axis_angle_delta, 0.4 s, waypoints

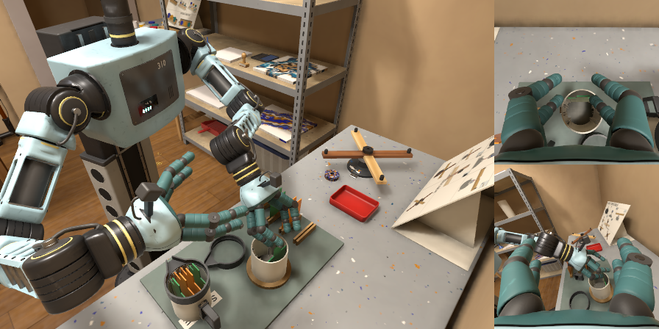R 466 -280 334, 31 95 -7, 91 -32 -28, 112, tips 19 -66 131, 19 66 131, -19 66 131, -19 -66 131. L 556 -165 151, 68 -26 -69, -35 -94 1, 41, tips 19 29 131, 19 -29 131, -19 -29 131, -19 28 131. Base. Camera 683 -577 663, -36 71 -60, 90 44 -2

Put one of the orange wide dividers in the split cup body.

right position: 0.0 0.1 0.0; rotation: -0.90 -0.41 -0.11 0.1; thumb: 0.0 0.0 0.0; index: 0.0 0.0 0.0; middle: 0.0 0.0 0.0; ring: 0.0 0.0 0.0
left position: -1.9 9.7 1.2; rotation: 0.76 0.64 0.09 0.5; gripper: 2.2; thumb: 0.0 -1.1 -0.2; index: 0.0 1.3 -0.3; middle: 0.0 1.4 -0.3; ring: 0.0 -1.2 -0.3
base: 0.1 0.0 0.0
